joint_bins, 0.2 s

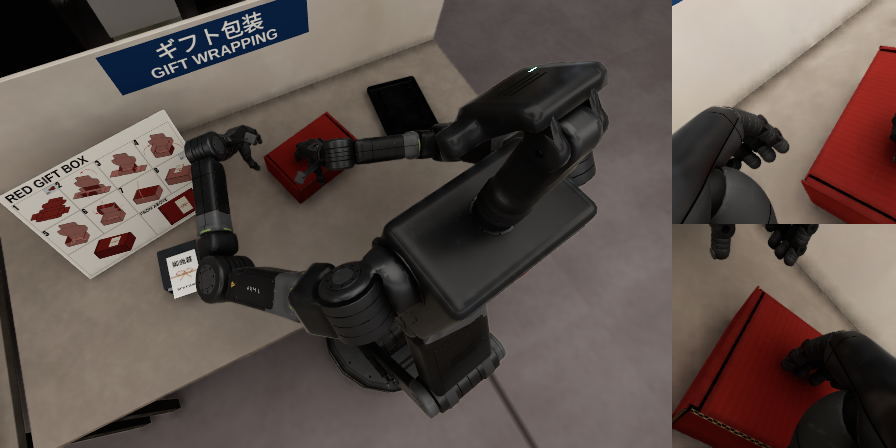R joints 42 9 -68 97 8 -88 65, 444 45 872, 2 0 -100, 100 7 2, 89, tips 15 -5 124, 21 98 126, 4 100 125, -13 99 122, -28 99 105. L joints 46 31 -41 75 71 -63 -4, 556 151 908, -18 -29 -94, -86 52 0, 72, tips 15 -3 124, 21 -90 126, 4 -90 125, -13 -91 121, -27 -92 108. Torso joints 368. Base. Camera -60 317 1818, 31 -23 -92, -57 -82 1

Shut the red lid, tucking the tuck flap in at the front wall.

132 128 130 134 132 121 126 207 128 135 129 128 126 129 128 129 128 128 126 128 128 126 129 120 137 132 141 129 132 127 185 127 127 128 128 129 129 128 129 128 128 130 128 128 129 128 128 128 128 128
